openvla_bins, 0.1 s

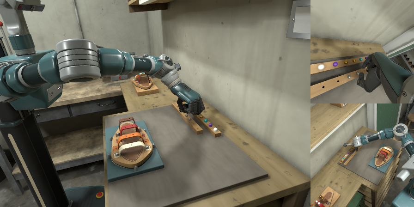R 141 46 748, 9 91 41, 87 13 -48, 6, tips 17 32 106, 18 62 108, 6 44 74, -10 40 66, -21 39 60. Base. Camera 415, -8 -91 -41

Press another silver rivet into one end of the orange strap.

128 128 128 128 128 128 15 128 128 128 128 128 128 128 128 128 128 128 128 128 128 128 128 128 128
